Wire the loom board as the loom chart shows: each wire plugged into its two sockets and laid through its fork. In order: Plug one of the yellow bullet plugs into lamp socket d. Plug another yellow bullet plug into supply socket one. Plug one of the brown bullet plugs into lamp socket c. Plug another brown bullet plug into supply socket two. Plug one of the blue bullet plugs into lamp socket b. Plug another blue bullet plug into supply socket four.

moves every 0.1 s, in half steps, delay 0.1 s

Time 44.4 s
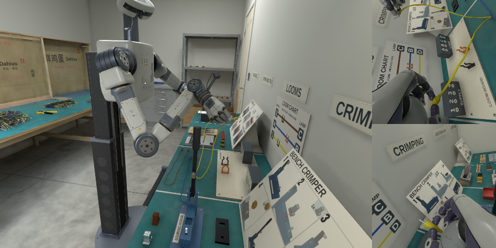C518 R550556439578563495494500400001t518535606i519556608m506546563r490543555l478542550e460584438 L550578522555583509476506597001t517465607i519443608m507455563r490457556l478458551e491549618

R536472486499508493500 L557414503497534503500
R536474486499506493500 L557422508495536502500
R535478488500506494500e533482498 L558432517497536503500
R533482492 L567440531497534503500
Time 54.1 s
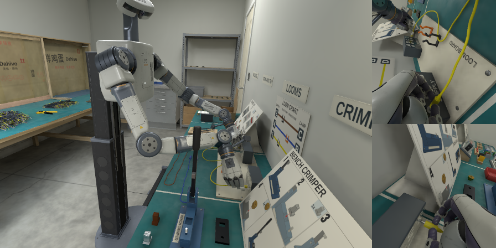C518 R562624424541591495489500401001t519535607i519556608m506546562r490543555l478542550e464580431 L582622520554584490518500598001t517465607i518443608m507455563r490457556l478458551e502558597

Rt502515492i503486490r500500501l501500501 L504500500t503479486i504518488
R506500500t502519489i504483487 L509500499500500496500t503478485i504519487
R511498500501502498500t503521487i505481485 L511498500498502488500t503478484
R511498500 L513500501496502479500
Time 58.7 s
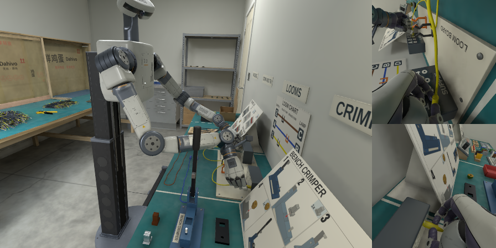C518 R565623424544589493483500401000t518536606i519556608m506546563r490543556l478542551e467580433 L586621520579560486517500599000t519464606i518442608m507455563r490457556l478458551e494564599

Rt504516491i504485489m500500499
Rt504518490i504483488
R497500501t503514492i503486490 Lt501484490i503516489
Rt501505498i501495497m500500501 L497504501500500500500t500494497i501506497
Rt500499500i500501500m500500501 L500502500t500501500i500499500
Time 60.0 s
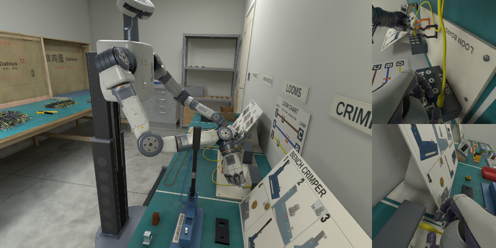C518 R562619425544589493484500401011t518528607i518565608m506544572r490540563l478540557e465580432 L585618521579560487517500599011t518471607i518434608m507457572r490460563l479461556e494563601

R466440514m500500501r500500502e483506489 L491482505r500500502
R457438528500496500500e477508493 L490480509m500500501r500500502l501500502
R458454541499482502500r500499501l500499501 L488478508r500500502
R461476553499470502500 L488476508
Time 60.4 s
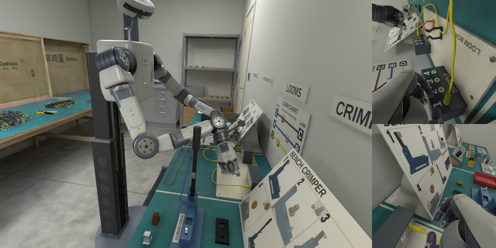C518 R555606429545589494487500401011t518529607i518565608m506544574r490541565l478540558e461581430 L583613522579560486517500599010t518471607i518434608m507457574r490460565l479461559e493561605

R462492562500464500500 L488474508
R462498569502462501500 L488470508
R461502571502462501500 L486468507
R463502571500464500500e465506484 L486466503
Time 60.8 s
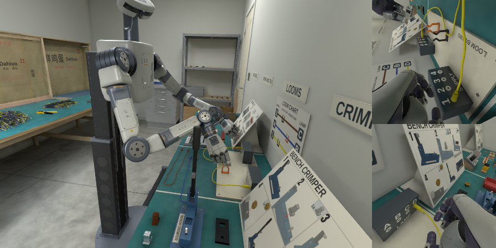C518 R547605443544590506513500401011t518529607i518565608m506544574r490540566l478539559e452584427 L580607523579560486517500599010t518471607i518434608m507457574r490460566l479460559e491559609

R463502571500464500500 L487466501499496502500
R463500571500462500500 L488470497500494504500
R463500571502462501500 L490474494501492507500
R463500571503464499500 L492474493500490506500
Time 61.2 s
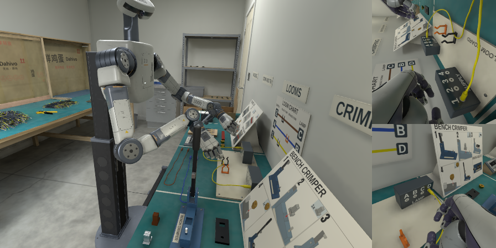C518 R538605459541590518540500409011t518529607i518565608m506544574r490540566l478539559e445585425 L577601524578562489514500599010t518471607i518434608m507457574r490460566l479460559e489559611

R463502571503464499500e484500487 L492474493499490508500
R463502571500462500500 L491474494501488509500
R465500572500462500500 L492474493501488509500
R463500571502464501500 L491474490499488508500
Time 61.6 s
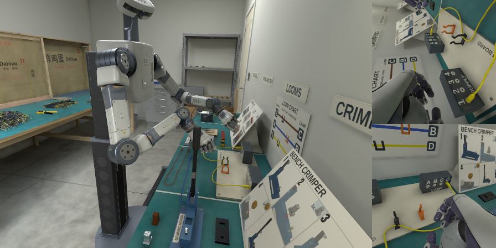C518 R530605475534589528564500423011t518529607i518565608m506544574r490540566l478539559e442585423 L575595522575566495506501600010t518471607i518434608m507457574r490460566l479460559e488561609

R462500573502464501500 L491472490499490508500
R462502573500462500500e501498496 L489474489501490509500
R465500572500462500500e506496496 L492472488501488509500
R465502570502462501500e507498499 L492474488501488509500
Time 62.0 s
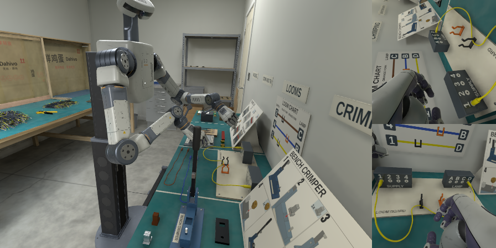C518 R521605491525590537582500443011t518529607i518565608m506544574r490540566l478539559e440585423 L573590520571571501497501600010t518471607i518434608m507457574r490460566l479460559e488563606

R466504568502464501500e508500501 L492474488501490509500
R467506566500464500500e511500500 L492476488500492506500
R468512563501464498500e512498498 L495478491500492506500
R469524561502462501500 L494480493500492506500
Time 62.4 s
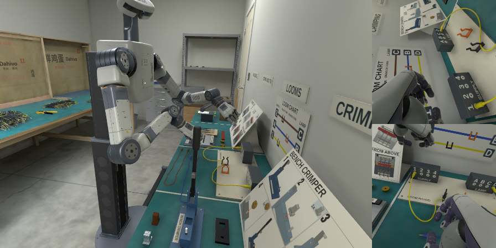C518 R513606506514589542595500467011t518529607i518565608m506544574r490540566l478539559e442585423 L571584518566575506490501599010t518471607i518434608m507457574r490460566l479460559e490564603

R469542561502464501500 L494482493500492506500
R468556558502466501500 L494486493500494504500
R472560549500472500500 L496488494500494504500
R480552535500478500500 L496490494
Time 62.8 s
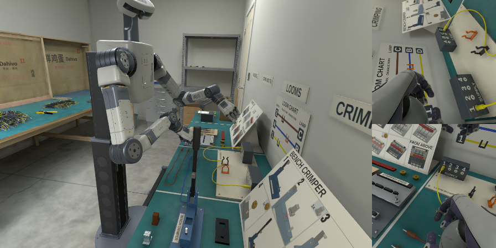C518 R506616519503589545600501493011t518529607i518565608m506544574r490540566l478539559e444585424 L570581517563577509485500599010t518471607i518434608m507457574r490460566l479460559e492565600

R487540523502484501500 L497492497501498503500
R492528514502488501500e509496495 L499494497501498503500
R497514507e508496497
R499504502
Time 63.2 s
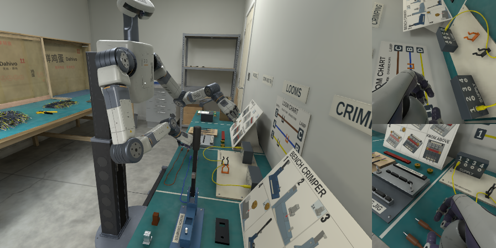C518 R503623523498589545600501504011t518529607i518565608m506544574r490540566l478539559e445585424 L569579516561579511483500599010t518471607i518434608m507457574r490460566l479460559e494565599

hold
hold
R510510508501488498500
R517522517499476497500
R517526522498470499500
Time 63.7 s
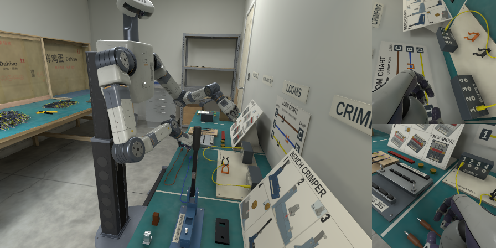C518 R504625525495589545599500510011t518529607i518565608m506544574r490540566l478539559e447584424 L569579516561579511483500598010t518471607i518434608m507457574r490460566l479460559e494565598

R515526521500470500500
R511524515502478501500
R505522509502488501500
R503520503
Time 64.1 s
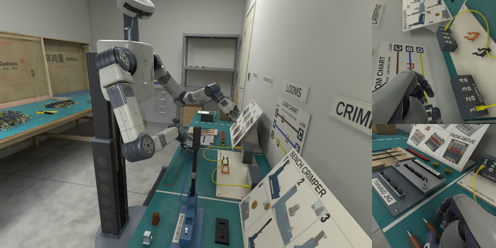C518 R507631529487589544596500528011t518529607i518565608m506544574r490540566l478539559e456582424 L570579516561579511483500598010t518471607i518434608m507457574r490460566l479460559e494565598

R500520500t499505500i500495500
R500514500
R499506502t500504500i501494500
Ri501494500
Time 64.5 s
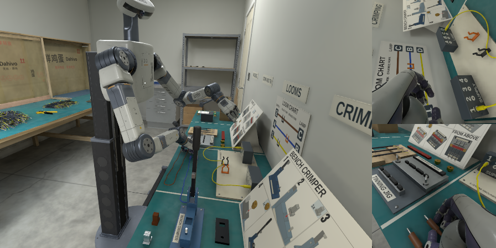C518 R507634529487589544596500529005t517532607i518561608m507544574r490540566l478539559e456582425 L569579516561579511483500598010t518471607i518434608m507457574r490460566l479460559e494565598

R500502500t500497499i500499499
Rt500500499i500498498m500500499r500500499l501500499
Rt501503498i501497497m500500497r500500497l501501497
Rt500505499i501495498
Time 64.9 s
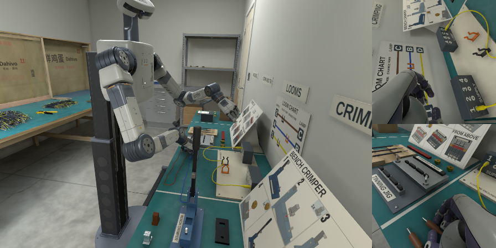C518 R507634529487589544596500529004t518532606i518558607m507544573r490540565l479539559e456582425 L569579516561579511483500598010t518471607i518434608m507457574r490460566l479460559e494565598

Rm500500497r500500497l501500497
Rt500501500i500498500m500500497r500500497l500500498
Rm500500497r500500497l500500498
Rm500500497r500501498
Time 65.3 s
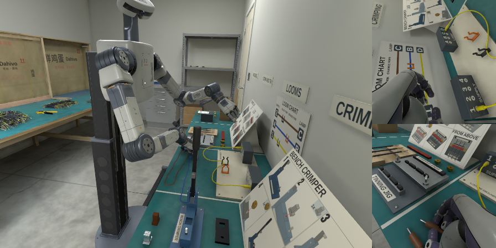C518 R507634529487589544596500529002t518534606i519557607m507544569r490540561l479540555e456582425 L569579516561579511483500598010t518471607i518434608m507457574r490460566l479460559e494565598

Rl500501499
Rt500502499i500497499r499502499
R500500500t500505498i501495497
R500496500t501506497i502493496m500501498r500501498l500501499
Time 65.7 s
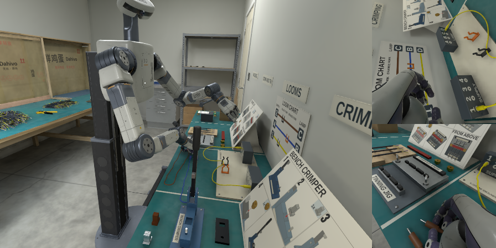C518 R507634529487589544596500529001t518534606i518557608m507544567r490541559l479541554e456582425 L569579516561579511483500598010t518471607i518434608m507457574r490460566l479460559e494565598

R500492500r500501498l500501498
R501486498t501507497i501492496m500501498r500501498e507496494
R503470488501508498500m500500498r500501498e496498488
R507454477503518497500l500500499e478504485
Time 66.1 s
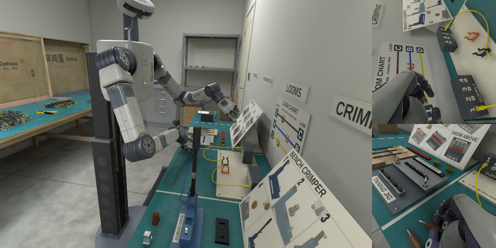C518 R507632529487589544596500528001t517535605i519556607m507545564r490542557l478542552e457582424 L569579516561579511483500598010t518471607i518434608m507457574r490460566l479460559e494565598

R509440467503528497500m500500499e465506484
R511428461506534496500t502508497i502491496e462506487
R513422456506536496500t502510496i502490495
R515422452506536496500t502511495i502488493 L497502501500498500500
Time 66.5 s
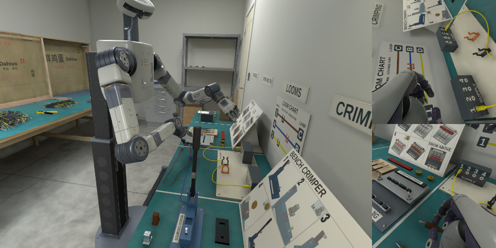C518 R510618521500587549600496507000t517535606i519556608m507545563r490543556l478542551e451582421 L569579516561579511483500598010t518471607i518434608m507457574r490460566l479460559e494565598

R515424446506538496500t502513493i502487491 L486506503500494500500
R515432441506538496500t502515492i502485490e473504493 L473510504500488500500
R513444441506538496500t502517490i502484488e474504494 L458514507498482499500
R512456444506538496500t503516491e473506502 L446520511498476499500
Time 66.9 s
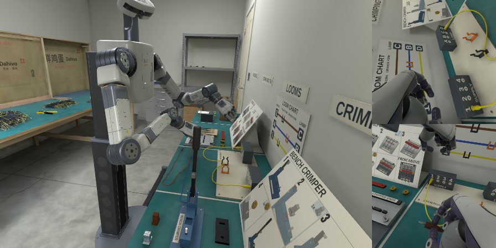C518 R514602509516585550598494479000t517535606i519556608m507545563r490543556l478542551e443584419 L565581517560579514476500597010t518471607i518434608m507457574r490460566l479460559e491567599

R512464449506538496500 L433526512500470500500
R512468449504536495500 L426528513500468500500
R511470446504536495500 L423530514498466499500
R512472444506538496500 L423530514498466499500
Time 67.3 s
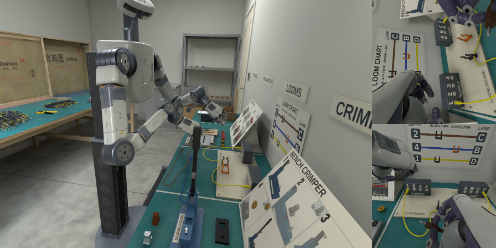C518 R516595499530582548590493456000t517535606i519556608m507545563r490543556l478542551e437585420 L553586520556579525459501591010t518471607i518434608m507457574r490460566l479460559e480574598

R510474442506538496500e483504510 L423530514500466500500
R511476440506538496500e486502507 L423530514500466500500
R514478437506538496500e487502510 L422530516500464500500
R514476437506538496500e492504514 L422530516499464502500
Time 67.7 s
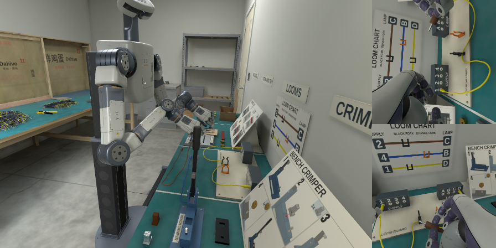C518 R520589484547579540571493430000t517535606i519556608m507545563r490543556l478542551e433586421 L534593524548579538435503576010t518471607i518434608m507457574r490460566l479460559e463581594

R512476438505538498500e496506516 L423532514499466502500
R512476438505538498500e500506517 L425532515500466500500
R514476439504538495500 L429532515500466500500
R514476439504536495500 L436532513500466500500
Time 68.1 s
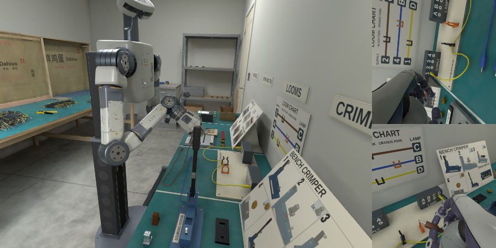C518 R523583470558576529549495413000t517535606i519556608m507545563r490543556l478542551e432587424 L517599528536580548417503556010t518471607i518434608m507457574r490460566l479460559e446585590

R514476439506536496500 L439538512500468500500
R516476439506538496500t503515492i503486490 L442544511500470500500
R513478445505536498500i503485489 L448556512500474500500
R511482451503530497500t503516491i503484489 L455568510500478500500
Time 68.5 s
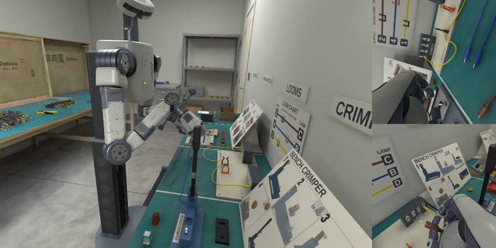C518 R526578457567573515524498403000t517535606i519556608m507545563r490543556l478542551e433588429 L503608531524580554407504536010t518471607i518434608m507457574r490460566l479460559e432585585

R510486465501522496500t503515492i503486490 L467564508500482500500
R507492477501514498500t503510495i502490493m500500499r499501499 L476554506499484502500
R503496488t502507497i501492495 L486540503499488502500
R501498496500502500500 L490528503500494500500
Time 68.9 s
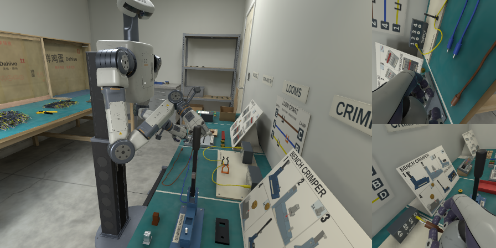C518 R528575449569572507510500400000t518535606i519556608m507545562r490543556l478542551e436588432 L497621533516581557403504523010t518471607i518434608m507457574r490460566l479460559e424583584

R500500500t502507497 L495514502500498500500
hold
hold
hold
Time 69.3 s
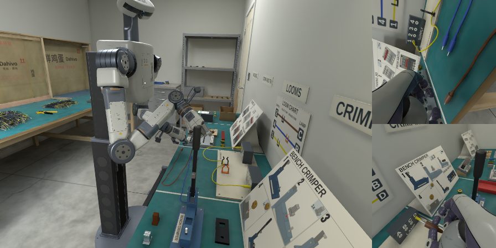C518 R528575449570572506509500400000t518535606i519556608m507545562r489544556l478542551e436588432 L496624533515581557402504521010t518471607i518434608m507457574r490460566l479460559e423583583

hold
hold
L505514498496498488500
L510526497494498478500
L507530499495500481500
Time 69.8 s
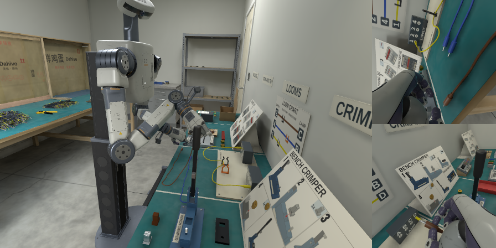C518 R528575449569572506509500400000t518535606i519556608m507545562r489544556l478542551e436588432 L497625533520580556403510520010t518471607i518434608m507457574r490460566l479460559e423583583

L504528500496500488500
L503526499
L501522498
L496514500
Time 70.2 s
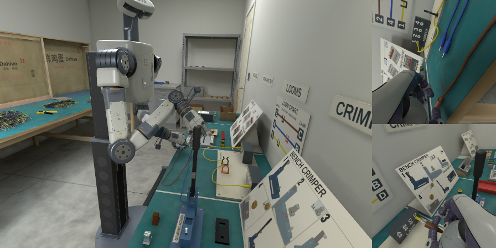C518 R528575449569572506509500400000t518535606i519556608m507545562r489544556l478542551e436588432 L498631532526580554404518520010t518471607i518434608m507457574r490460566l479460559e423583584

L488506504i500501499e500498506
L483502504502500505500t500497499i500504499m500500499r500500499l500500499e498498506
L484502502504500512500t500495498i501506498m500500497r500500497l500500497
L491504501503500519500t500494498i501506498m500500497
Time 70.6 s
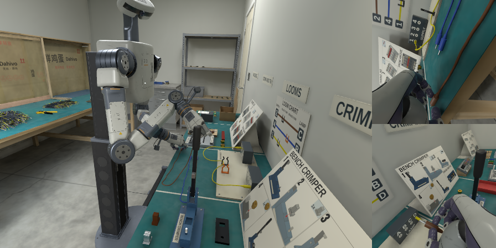C518 R528575449569572506509500400000t518535606i519556608m507545562r489544556l478542551e436588432 L495633533524580555403515520008t518469606i518437607m507457574r490460565l479460559e423583585

L496504500503500519500t500495498i501505498m500500497r500500497l501500497
L498502499502500512500t500503502i500497502m500500502r500500502l500500502
L500502500500500504500i499496502r500500502l500501503
Li499496502r500500502
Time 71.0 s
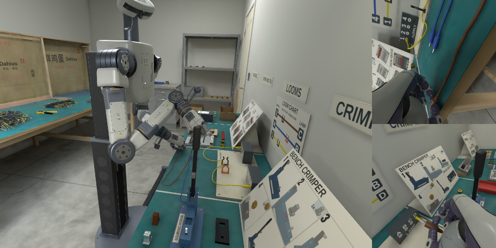C518 R528575449569572506509500400000t518535606i519556608m507545562r489544556l478542551e436588432 L494633533515581556402504520004t518467606i518439607m507457572r490460564l479461558e423583583

Lt500497501i500504501m500500501r500500502
Li501505500
Lt500496500i501506499
Li501506500
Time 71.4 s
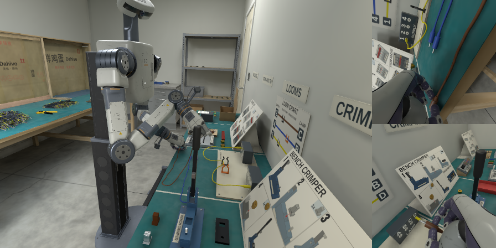C518 R528575449569572506509500400000t518535606i519556608m507545562r489544556l478542551e436588432 L494633533515581556402504520001t517465607i518440608m507457574r490460566l479461559e423583583

Lt500501499i500502499
Lt501499498i501503498m500500499r500499498l500499499
Lt501495497i501505497m500500497r500500497l501500497
Lt501496498i501504498r500500497l501499497
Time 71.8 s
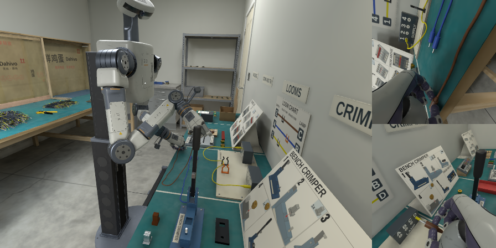C518 R528575449569572506509500400000t518535606i519556608m507545562r489544556l478542551e436588432 L494633533515581556402504520001t518466606i519442608m507457573r490460565l478461559e423583583

Rt501506498 Lm500500497r500500497
Lt500496498m500500497r500500497l501500498
Lt501494498i501506498m500500497r500500497l500500498
Lm500500497r500500497l500500498
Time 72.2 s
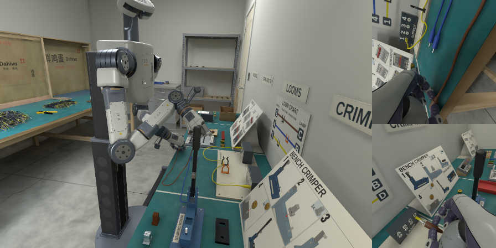C518 R528575449569572506509500400001t518535606i519555608m507545562r489544556l478542551e436588432 L494633533515581556402504520001t518465606i519442608m507457569r490460561l479461555e423583583

hold
Li500506497m500500497r500499497l500499498
hold
hold
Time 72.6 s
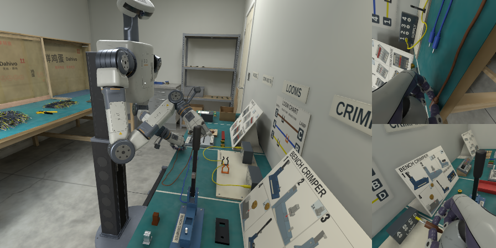C518 R528575449569572506509500400001t518535606i519555608m507545562r489544556l478542551e436588432 L494633533515581556402504520001t518465606i518442608m507457565r490459558l479460553e423583583

R503496499500502500500 L499500502t501490495i502510495m500499499r499499499l500499499
R508492497 L499498502t502484491i503515491r499498499
R510490496501502498500 L500492500m500499499
R511490494 L503484499t502489494i502511494m500499499r500499499l500499499
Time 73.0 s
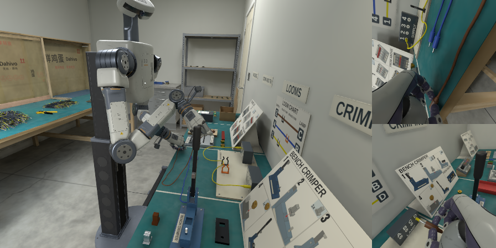C518 R529574449570572506508500400001t518535606i519555608m507545562r489544556l478542551e438588433 L494633533515581556402504520001t517465606i519443608m507456564r490458557l478459552e423583584

R513488494499502497500 L509468499500508500500t501492496i501508496r500499499
R516486493499504497500 L516450498500518500500
R518484492 L523434496497528501500
R518482492501504496500 L529422497497534501500e533492546
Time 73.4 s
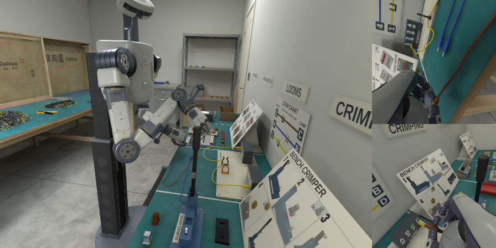C518 R532571447571570504506500400001t518535606i519555608m507545562r489544556l478542551e441588434 L496625533520581555404504529001t517465606i519443608m507455563r490457556l478458551e423583586

R521480491500504496500 L534414496498536499500e544492546
R524478488500504496500 L539414494498536499500e552494538
R525476486500504496500 L551426486497536501500t501490495i501509495e561498525
R525476486500506496500 L561440477497536501500t501491495e574502514
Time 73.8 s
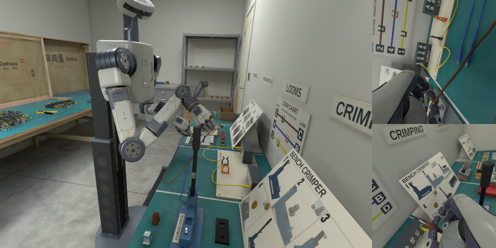C518 R537567445573568502503500400001t518535606i519555608m507545562r489544556l478542551e446587434 L505607531533582546415504553001t517465606i519443608m507455563r490457556l478458551e432581595

R527474487500506496500 L573448473497536501500t502489494i502510494e587502509
R529474488500506496500 L579454474497534501500t502487493i502512493e594498507
R529474486500504496500 L582448477497534501500t502486492i503513492e601490510
R529474486500504496500 L580438483497534501500t502484490i503515490e601480512
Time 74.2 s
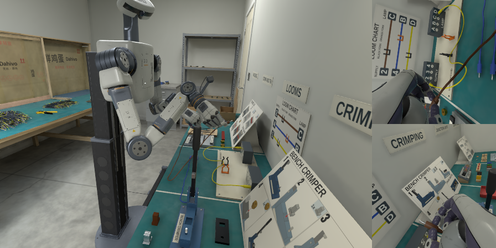C518 R543561442575566499499499400001t518535606i519555608m507545562r489544556l478542551e453586435 L521595525543583535432504574001t518465606i518443608m507455563r490457556l478458551e450581598

R529474488500506494500 L574428488498532499500t503482489i504516489e597470517
R529474488500506494500 L565422494497532501500
R529476488500506494500 L555414498497534501500
R529476488500508494500 L546408499496536500500
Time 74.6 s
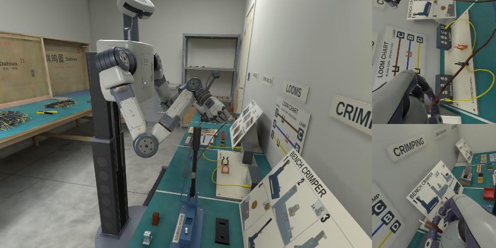C518 R550555439578563496495500400001t518535606i519555608m507545562r489544556l478542551e460583436 L537579522550583523452505588001t518465606i518443608m507455563r490457556l478458551e471575601

R530476488499508493500 L539414500496536500500
R530476490499508493500 L540424501497536501500
R530478490500506496500 L552438504497536503500
R529480492500504496500 L564448506497536503500
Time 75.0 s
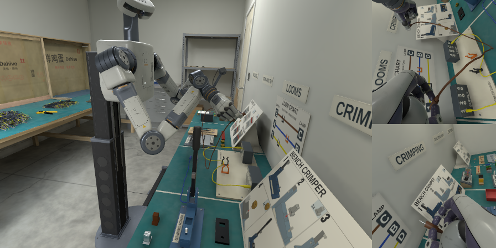C518 R556550436580559491489500401001t518535606i519555608m507545562r489544556l478542551e467580438 L546562522554584507477507597001t518465606i518443608m507455563r490457556l478458551e487564607

R528484494 L578456516497538501500e541458510
R527488496499502497500 L585464525497536501500
R527494498500504496500e520488499 L590472538496536500500
R523496501 L590482551496536500500
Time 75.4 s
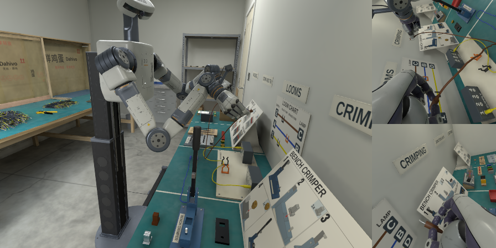C518 R562547435581557489487499401001t518535606i519555608m507545562r489544556l478542551e472578439 L563553526553584491504508600001t519465607i518443608m507455563r490457556l478458551e497554609

R521498502501504498500 L583492557497532501500
R518498503501504496500 L579498555498530499500
R516500502 L567502548498526499500
R513502501499502497500 L553502539500520500500t501484490i503515490
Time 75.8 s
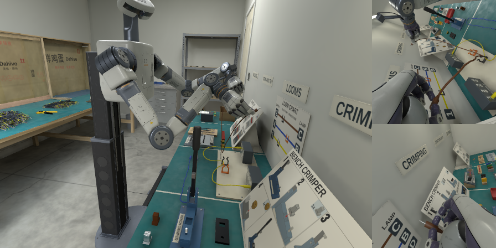C518 R567547436582555487484500401001t518535606i519555608m507545562r489544556l478542551e475576440 L581551537549584477528511596001t519465607i518443608m507455563r490457556l478458551e503548607

R510502502 L537500526500514500500t500489494i502511494m500500499
R506500502 L522500515500510500500t500492496i502508496
R504498501 L510500508
hold
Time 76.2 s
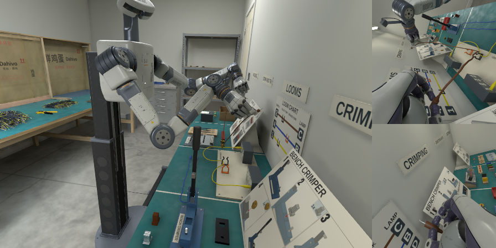C518 R569547436583554486483500401001t518535606i519555608m507545562r489544556l478542551e476575441 L588551542546584471537511592001t518465607i519443608m507455562r490457556l478458551e509544604

hold
hold
hold
hold
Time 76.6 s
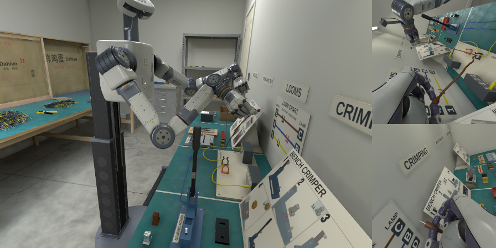C518 R569547436583554486483500401001t518535606i519555608m507545562r489544556l478542551e476575441 L588551542546584471537511592001t518465606i520443608m507455562r490457556l478458551e509544603

hold
hold
hold
hold
